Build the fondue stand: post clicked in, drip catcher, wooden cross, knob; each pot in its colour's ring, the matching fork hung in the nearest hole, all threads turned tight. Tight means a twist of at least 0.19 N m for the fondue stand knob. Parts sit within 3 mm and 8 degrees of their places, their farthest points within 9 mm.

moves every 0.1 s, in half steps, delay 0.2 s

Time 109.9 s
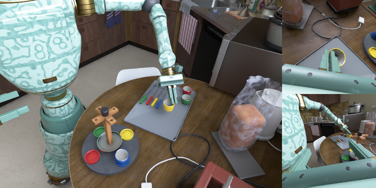C539 R403595360572506569570489429110e299595355 L538635399516567428402501479005e511549490

L408500447500506500500e506512459
L406506448500506500500e505524461
L408510447498506501500e503534454
L415516446498506501500e502534446
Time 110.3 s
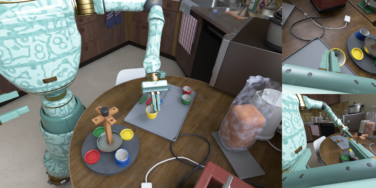C539 R403594360572506569570489429110e299595355 L517635387512568428401501484005e513548480

L422518446500506500500e499530438
L437522453500504500500e496528440
L452522462
L469516475498502501500
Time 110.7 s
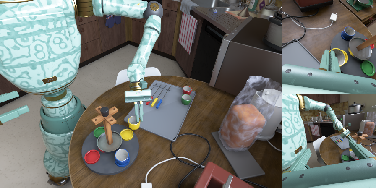C539 R403594360572506569570489429110e299594355 L499639375509568427401501489005e514555468

L484508487
L495502496
L497498499
hold
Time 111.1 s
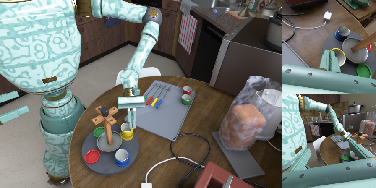C539 R403595360572506569570489429110e299594355 L494642370508568427401501490005e512559460

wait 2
L500502500503500501500
L500506500504500502500
L499510498502500503500
L498512501502500503500
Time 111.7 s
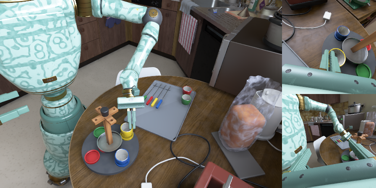C539 R403595360572506569570489429110e299594355 L494643370508568427401501490005e512559459

L498512501
L498512501
L498508501
L500504500
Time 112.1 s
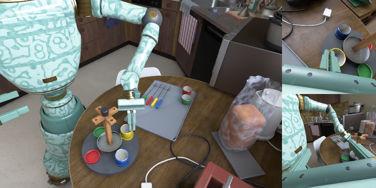C539 R403595360572506569570489429110e299594355 L493645369507570429401499490005e512560458

hold
hold
L500500500500500500515
hold
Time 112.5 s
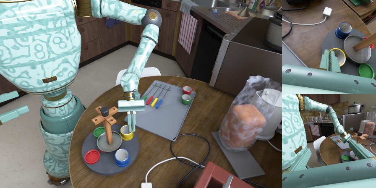C539 R403595360572506569570489429110e299594355 L493647369506570429401499490005e512561458

hold
hold
L499498503
L499490506
L501478509500498500500
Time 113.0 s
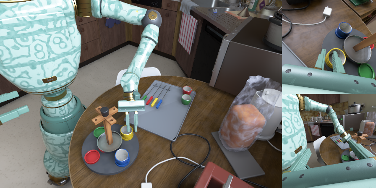C539 R403595360572506569570489429110e299594355 L493647369506570429401499490020e512561458

L512462521500492500500
L525450536500486500500
L545452552499478498500e507478570
L566464562499474498500e500488582
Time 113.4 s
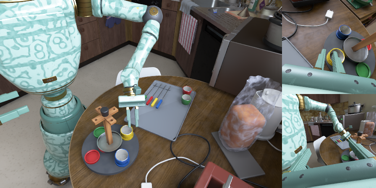C539 R403595360572506569570489429110e299594355 L495641373509570429401499486020e513558461

L578478565500474500500
L584486566500476500500
L585492565501476497500
L587494564501472497500
